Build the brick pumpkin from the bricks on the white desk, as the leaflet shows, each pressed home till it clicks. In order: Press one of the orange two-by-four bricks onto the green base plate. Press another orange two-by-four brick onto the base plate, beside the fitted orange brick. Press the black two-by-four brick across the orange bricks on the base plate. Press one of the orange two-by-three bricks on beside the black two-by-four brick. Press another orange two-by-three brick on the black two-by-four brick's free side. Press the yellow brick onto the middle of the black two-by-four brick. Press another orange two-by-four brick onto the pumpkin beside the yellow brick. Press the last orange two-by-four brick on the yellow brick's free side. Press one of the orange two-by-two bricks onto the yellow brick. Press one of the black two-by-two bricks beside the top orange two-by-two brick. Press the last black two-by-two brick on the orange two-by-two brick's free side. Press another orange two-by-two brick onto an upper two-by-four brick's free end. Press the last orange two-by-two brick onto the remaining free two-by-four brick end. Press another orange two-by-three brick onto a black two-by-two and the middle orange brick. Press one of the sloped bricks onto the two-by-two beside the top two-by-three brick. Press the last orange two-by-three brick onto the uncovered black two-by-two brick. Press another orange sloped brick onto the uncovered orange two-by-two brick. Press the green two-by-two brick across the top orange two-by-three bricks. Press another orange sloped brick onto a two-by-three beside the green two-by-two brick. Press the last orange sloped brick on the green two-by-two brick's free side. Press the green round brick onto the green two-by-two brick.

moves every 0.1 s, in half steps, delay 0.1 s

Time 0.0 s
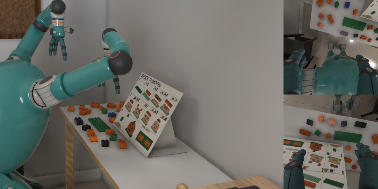C515 R464618696500600499442501582126t500425646i512574647m488574647e480575625 L397590742500600499558499418126t500575645i512426647m488426647e361561802

hold
R500496500 L500496500
R500486500e508504505 L499486498e519502504
R497474499e512502510 L497474499e529498504
R500464500e510492509 L500464500e527486503
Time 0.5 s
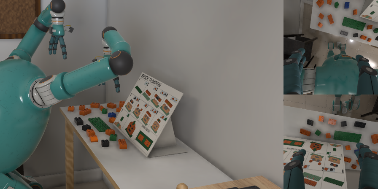C515 R464616696500600499442501582126t500425646i512574647m488574647e480576626 L397588742501600499558499418126t500575645i512426647m488426647e363561802

R500454500e508482510 L500454500502500499500e523476498
R499442498501500497500e504476511 L499444498e521470494
R499452498e503474507 L499452498e513470495
R500460500e500470504 L499460498e506470498
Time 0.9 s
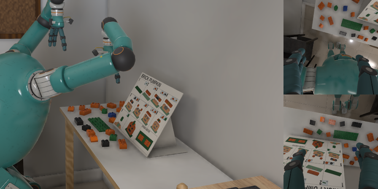C515 R464605696501600500442501582126t500425646i512574647m488574647e482572628 L397577742501600500558499418126t500575645i512426647m488426647e368556801

R498460501e500468504 L499460498499500498500e503468497
R498456501e497466503 L498458501e500464496
R500456500e496466501 L497456499502500499500e498462494
R500462500e496468500 L499464498e494462496
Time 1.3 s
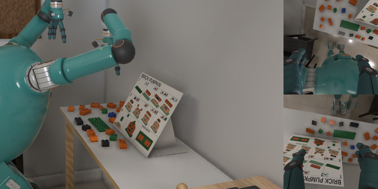C515 R464595696501600500442501582126t500425646i512574647m488574647e482565629 L396568742502600500558499418126t500575645i512426647m488426647e369549800

R499464498e496468500 L499464498e492462497
R499458498e493462498 L498460501e488458496
R500456500502500499500e490460497 L498456501e485456495
R498456501e490460497 L499456498e485456493
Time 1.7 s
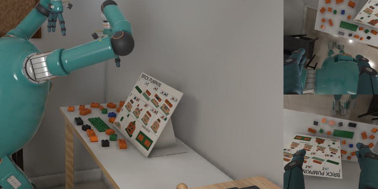C515 R464586696502600500442501582126t500425646i512574647m488574647e481558629 L396559742502600501558499418126t500575645i512426647m488426647e367540799

R498458501e489462500 L499458498e484458491
R500466500e489468500 L500466500e483464494
R502470499e487472501 L503468501e482466492
R503474501498500501500e485474499 L503470503e477466492
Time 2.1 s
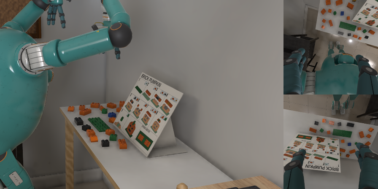C515 R463578696502600501442500582126t500425646i512574647m488574647e478550629 L396551741502600500558499418126t500575645i512426647m488426647e364531797

R503486503e485482501 L505484502498500501500e476474494
R503502503499500503500e495502504 L506498504497500503500e486492497
Re502514506 L507506506
R503504501498500501500
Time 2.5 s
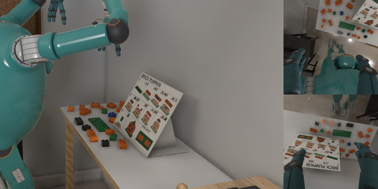C515 R464576696500600499442501582126t500425646i512574647m488574647e476546629 L397548742500600499558499418126t500575645i512426647m488426647e359526796

hold
R497494499 L495496498
Rt500502500i500498500m500498500 Lt500497500i500503500m500503500
R502504495502498499500t500511500i500489500m500489500 L496504506t500489500i500511500m500511500
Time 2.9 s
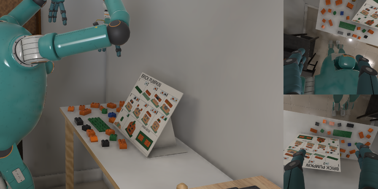C515 R464576696500600499442501582126t500425646i512574647m488574647e476548630 L397548742500600499558499418126t500575645i512426647m488426647e360526796

R505516490502492499500t500512500i500488500m500488500e498498479 L495512515t500488500i500512500m500512500e480502510
R508536482500484500500t500510499i500489499m500489499e494494462 L489526528t500490500i500511500m500511500e456500519
R513554472500478500500t500507499i500490499m500490499e491496448 L482540541t500492500i500511500m500511500e433502526
R517572461502472499500t500506500i500489500m500489500e491512437 L475552559t500494500i500511500m500511500e411508525
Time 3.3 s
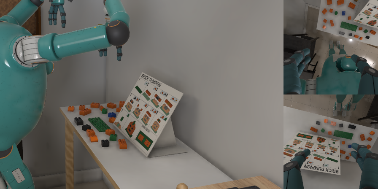C515 R466582693500600499436501576105t500438646i512560647m488560647e476547625 L396553747500600499558499418105t500562646i512440647m488440647e355527799

R521592454500464500500t500506500i500488500m500488500e492532435 L473564570t500494500i500511500m500511500e412524532
R524598450499462498500t500506500i500487500m500487500e489536433 L470568573t500494500i500511500m500511500e417538530
R524598450501462497500t500507500i500488500m500488500 L471572575t500493500i500511500m500511500e418544525
R524598450502460499500t500508500i500488500m500488500 L471572575t500492500i500511500m500511500
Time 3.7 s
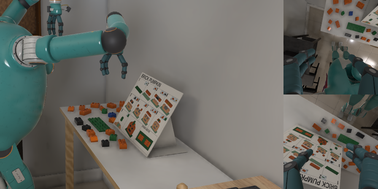C515 R470602683500600499418501557083t500445646i512546646m488546646e474553611 L390567762500600499558499418084t500554646i512453647m488453647e336532805

R522598451500460500500t500509500i500495500m500495500 L471570575t500492500i500505500m500505500
R523598448500462500500t500509500i500495500m500495500 L471570575t500491500i500505500m500505500
R524598450499462498500t500509500 L473568575t500491500i500504500m500504500
R524598450499460498500t500504500i500499500m500499500 L476560565t500491500
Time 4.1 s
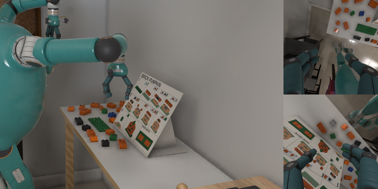C515 R475624672500600500405500531065t500455646i512537647m488537647e470559599 L384583779501600499558499419066t500545646i512461647m488461647e319541808

R524598450502460499500t500505499i500494499m500494499 L478550554t500496499i500507499m500507499
R524598450502462499500t500501500i500499500m500499500 L485536538i500501500m500501500
R524596450500462500500t500505500i500497500m500497500 L492522523t500498500
R520586456500466500500t500503500i500502500m500502500 L496510512503500501500i500498500m500498500
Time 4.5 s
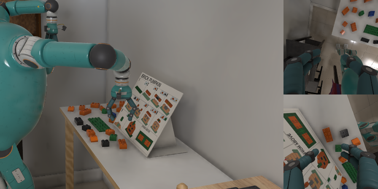C515 R480646661500600501400500502057t500460645i512534646m488534646e466564592 L380593789501600499558499419056t500539645i512466647m488466647e308544807

R516572464499470498500i500502500m500502500
R512550474499478498500
R507530485500488500500
R505514492
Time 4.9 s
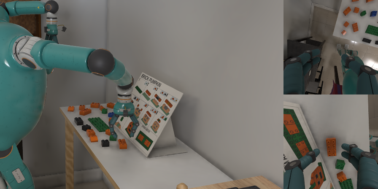C515 R483659654499600500402499482055t500463645i512536646m488536646e465569589 L379593790500600500558500419055t500537646i512464647m488464647e307544807

R501504497502498499500
R500500500
hold
Rt500502500i500498500m500498500
R496512506497502499500t500511500i500489500m500489500
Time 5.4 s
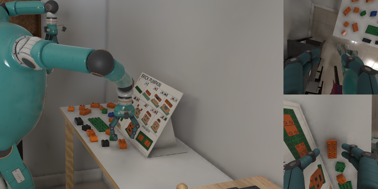C515 R483661654500600501402500481056t500463645i512536646m488536646e464569589 L379593790500600500558500419055t500537646i512464647m488464647e307544807

R494530511t500512500i500488500m500488500
R495536508t500512500i500488500m500488500
R498530505t500512500i500488500m500488500
R499518503i500492500m500492500
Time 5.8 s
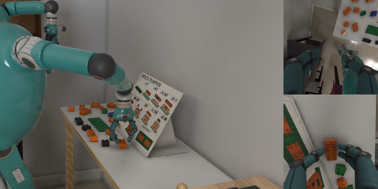C515 R482666655500600500402500481034t500474645i512525646m488525646e466573591 L379593790500600500558500419055t500537646i512464647m488464647e307544807

Rt500502499i500498499m500498499
Rt500505497i500496498m500496498
Rt500506497
R500498500t500509498i500493499m500493499
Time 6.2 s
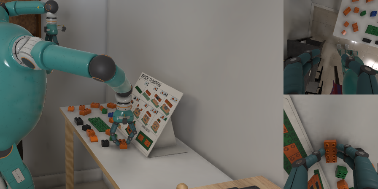C515 R482668655500600500402500481027t500477645i512522646m488522646e466574591 L379593790500600500558500419055t500537646i512464647m488464647e307544807

R498490501t500509498i500493499m500493499
R495478508
R490466519499498498500
R482462537500496500500i500494498m500495498 L500500500
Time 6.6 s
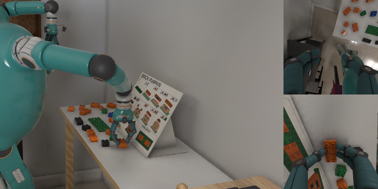C515 R482665656500600500402500481022t500481645i512520646m488520646e466574591 L379593790500600500558500419055t500537646i512464647m488464647e307544807

R473462558500494500500t500504499i500496499m500496499
R465470576498492501500t500496502i500501501m500501501
R471484558498492501500t500496502m500503501
R486496525t500499501i500500501m500500501
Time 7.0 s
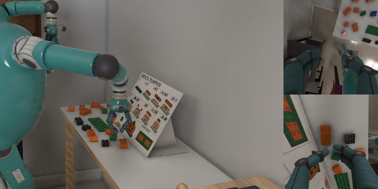C515 R476658667501600499403500477010t500487643i512514645m488514645e469575598 L379593790500600500558500419055t500537646i512464647m488464647e307544807

Rt500498501i500501501m500501501
Rt500502500i500498500m500498500
R500500500t500498501i500500501m500500501
R502500499t500501501i500499500m500498500
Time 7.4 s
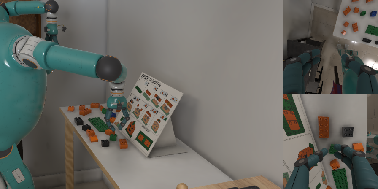C515 R474657671500600499403500475015t500484645i512516646m488516646e471576600 L379593790500600500558500419055t500537646i512464647m488464647e307544807

R505502492502502499500t500494501i500505501m500505501
R512504480504504500500t500486501i500515501m500514501
R521508464507506502500t500480500i500520500m500520500
R529510453510506503500
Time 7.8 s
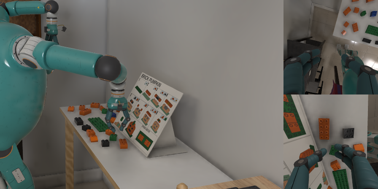C515 R476658669500600500403500477024t500479646i512520647m488520647e470575598 L379593790500600500558500419055t500537646i512464647m488464647e307544807

R531512445511508502500
R528512451511508502500
R521508464507506502500
R513506478504504500500
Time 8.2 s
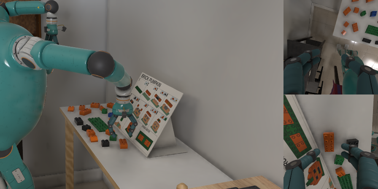C515 R482660658499600508402500482055t500463646i512535647m488535647e464570588 L379593790500600500558500419055t500537646i512464647m488464647e307544807

hold
hold
R500502500t500501500i500499500m500499500
R498516501t500509500i500490500m500491500
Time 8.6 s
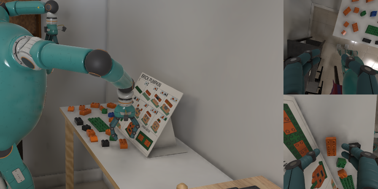C515 R483661656499599510401500484055t500463646i512536647m488536647e463569586 L379593790500600500558500419055t500537646i512464647m488464647e307544807

R496532501t500512500i500488500m500488500
R498536501t500512500i500487500m500488500
R500530500t500513500i500487500m500488500
R500516500i500492500
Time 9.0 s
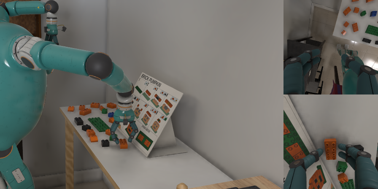C515 R483666656499599510401500484035t500473646i512525647m488526647e463572587 L379593790500600500558500419055t500537646i512464647m488464647e307544807

Rt500503499i500497499m500498499
Rt500506497i500495498m500496498
R500502500499500503500t500509496i500494497m500494497
R500494500
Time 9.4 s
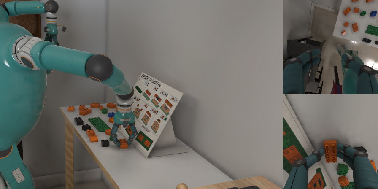C515 R483668656499599510401500484028t500477646i512522647m488522647e464573588 L379593790500600500558500419055t500537646i512464647m488464647e307544807

R499486503t500510497i500492498m500493498
R495472510502498499500
R489462521500496500500
R479460540500494500500
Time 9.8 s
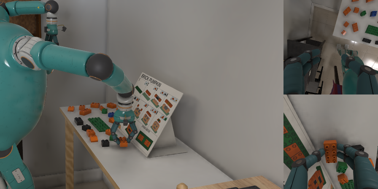C515 R482665657498599510401499483027t500477645i512521647m488522646e464572588 L379593790500600500558500419055t500537646i512464647m488464647e307544807

R471464558500492500500
R461474577500490500500
R456484587500490500500
R452494593500490500500e534538573
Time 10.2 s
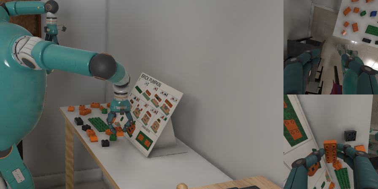C515 R476658669497599510403500478027t500477645i512521647m488522646e467574593 L379593790500600500558500419055t500537646i512464647m488464647e307544807

R450498594500488500500e533538581
R450502594500488500500e527540588
R452506593500488500500
R454508593500488500500
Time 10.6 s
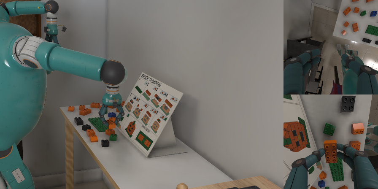C515 R466657689497599509405500469027t500477645i512521647m488522646e474583611 L379593790500600500558500419055t500537646i512464647m488464647e307545807

R454518586501488502500
R460520575501490502500
R470520561500492500500
R479518540
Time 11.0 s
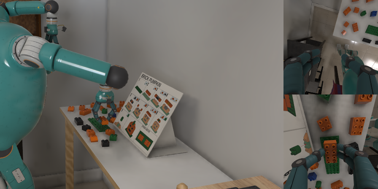C515 R456660707495599509408499461027t500477645i512521647m488522646e476591630 L379593790500600500558500419055t500537646i512464647m488464647e307544807

R488512524502498499500
R495506510502498499500
hold
hold
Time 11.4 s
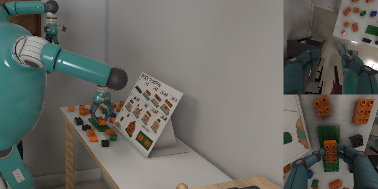C515 R453663714496599509409500459027t500477645i512521647m488522646e475594637 L379593790500600500558500419055t500537646i512464647m488464647e307544807

hold
R505506496498502501500t500505499i500496499m500497500
R509512495t500501500i500499500m500499500
R507514495498502501500t500501500i500499500m500499500
R502510499t500501500i500499500m500499500
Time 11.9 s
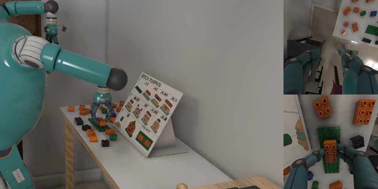C515 R454664713495600509409499459028t500477646i512522647m488522647e475594637 L379593790500600500558500419055t500537646i512464647m488464647e307544807

R500508500i500499500
R500508500
Rm500499499
Rt500502499i500499499
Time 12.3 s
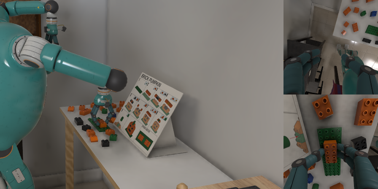C515 R454666713495600508408499460029t500476646i512522647m488523647e475595637 L379593790500600500558500419055t500537646i512464647m488464647e307544807

hold
Ri500498499
Rt500498499i500502499m500503499
Rt500497499i500503499
R501494502497500499500i500504500m500503500
R497478508489500498500t500498500
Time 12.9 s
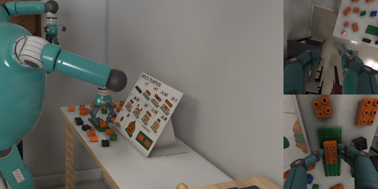C515 R454666713495600508408499460032t500475645i512524646m488524646e475595637 L379593790500600500558500419055t500537646i512464647m488464647e307544807

R494466513482498498500
R496474512487498499500m500500501
R498490505t500500501
hold
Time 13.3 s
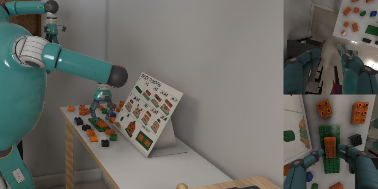C515 R454661715497600499409496459036t500473645i512526647m488526646e475593644 L379593790500600500558500419055t500537646i512464647m488464647e307544807

hold
Rt500504500i500496500m500496500
R500502500t500505500i500495500m500495500
R500504500t500505500i500495500m500495500
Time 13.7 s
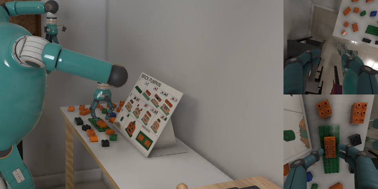C515 R454661715496600499409496459034t500474646i512526647m488525647e475593644 L379593790500600500558500419055t500537646i512464647m488464647e307544807

R500508500t500505500i500495500m500495500
R500514500t500505500i500495500m500495500
R500520500t500501500i500499500m500499500
R500526500t500507498i500495499m500495499
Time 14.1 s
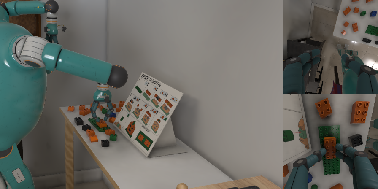C515 R454663715496600499409496459022t500480646i512520647m488519647e475593644 L379593790500600500558500419055t500537646i512464647m488464647e307544807

R501530497499500503500m500495499
R504530499491500516500m500495499
R504524500485500527500t500504499
R502524499487500522500
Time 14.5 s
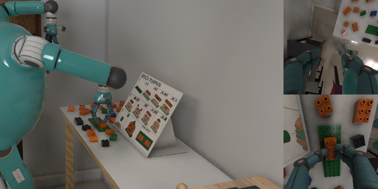C515 R454665715492600497409492459019t500483644i512520647m488519647e474595645 L379593790500600501558500419055t500537646i512464647m488464647e307544807

Rt500503500m500493498
Rt500502501
hold
R493520494t500501501m500493498
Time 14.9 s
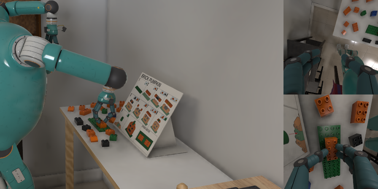C515 R455665715483598492410481460018t500485643i512520647m488521647e474595647 L379594790500600500558500419055t500537646i512464647m488464647e307544807

R493510494t500495502i500500499m500498499
R494498496t500485503i500509500m500508500
R494492500501502502500t500479502i500516500m500514499
R491490510500506500500t500480502i500515501m500514500
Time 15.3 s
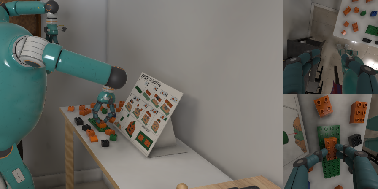C515 R454665715483598492410481460022t500482644i512521646m488522647e474595647 L379594790500600500558500419055t500537646i512464647m488464647e307545807

R483486528501516497500i500510500
R472484549502526495500t500496500
R460486573502538493500m500502500
R449490590501548491500
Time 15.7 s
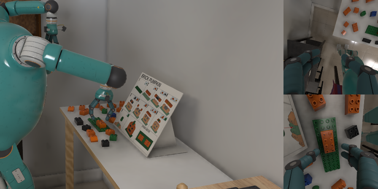C515 R451662721484599495406483471055t500463646i512535647m488535647e473595651 L379593790500600501558500419055t500537646i512464647m488464647e307544807

R442496599501554491500
R439500603500558489500e457504600
R439502605499558487500
R441502602498556490500
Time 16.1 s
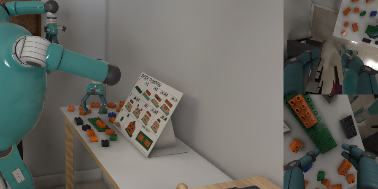C515 R439661742491600500401491509056t500463645i512536647m488536647e466597671 L379593790500600501558500419055t500537646i512464647m488464647e307544807

R448500588499550492500
R459500571499540492500
R472502549498528494500
R483502528499516496500
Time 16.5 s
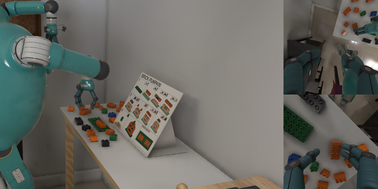C515 R428661761498600500410498544056t500463645i512536647m488536647e452596690 L379593790500600501558500419055t500537646i512464647m488464647e307544807

R492500512
R497500503
hold
hold
hold
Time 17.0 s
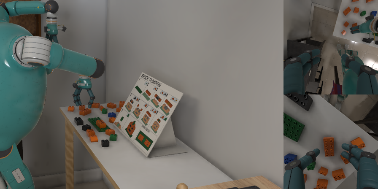C515 R426661765500600500414500551056t500463645i512536647m488536647e447596695 L379593790500600500558500419055t500537646i512464647m488464647e307545807

R506518500t500504500i500496500m500496500
R511534500t500512500i500488500m500488500
R508538499t500512500i500488500m500488500
R504530500t500512500i500488500m500488500
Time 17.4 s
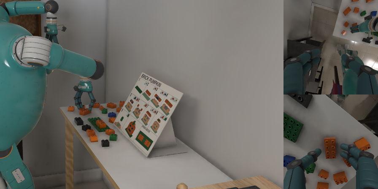C515 R427665765500600500414500550043t500470646i512530647m488529647e447597694 L379593790500600500558500419055t500537646i512464647m488464647e307545807

R502518499t500512500i500488500m500488500
Rt500502500i500499500m500498500
Rt500504499i500497499m500497499
Rt500507496i500495497m500495497
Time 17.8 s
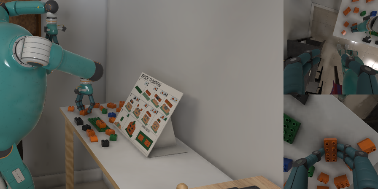C515 R427668765500600500414500550029t500477646i512523647m488522647e446599694 L379593790500600501558500419055t500537646i512464647m488464647e307544807

R500496500t500508497i500494498m500494498
R501488497500498500500t500509497i500492498m500492498
R506480487500490500500
R513476473501480502500
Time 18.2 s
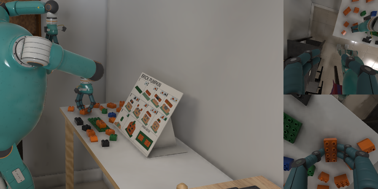C515 R428667765500600500413500549027t500478645i512522646m488522647e447599694 L379593790500600500558500419055t500537646i512464647m488464647e307545807

R526476456501466502500
R535480441500454500500
R541484429500446500500e559482437
R543486422500440500500e561478430
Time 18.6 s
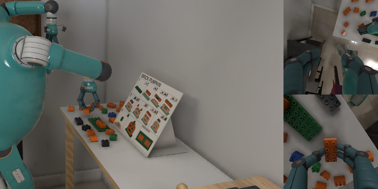C515 R434662754500600500403500523027t500477645i512522646m488522647e456597685 L379593790500600500558500419055t500537646i512464647m488464647e307545807

R544488419500438500500
R543492422498440501500
R539492434499448498500
R532496445499458498500
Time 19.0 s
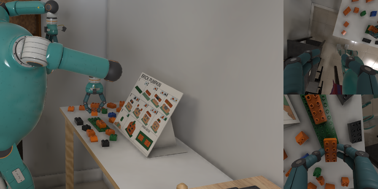C515 R443659737500600500402500478027t500477645i512522646m488522647e468593669 L379593790500600500558500419055t500537646i512464647m488464647e307545807

R522500462498470501500
R513500478498482501500
R505500490
R501500497500498500500
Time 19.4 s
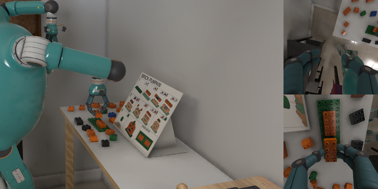C515 R447659730500600500409500459027t500477645i512522646m488522647e472591660 L379593790500600500558500419055t500537646i512464647m488464647e307544807

hold
hold
R500510500498500501500t500505499i500497499m500496499
R498520501496498501500t500501500i500499500m500499500
R497524499t500501500
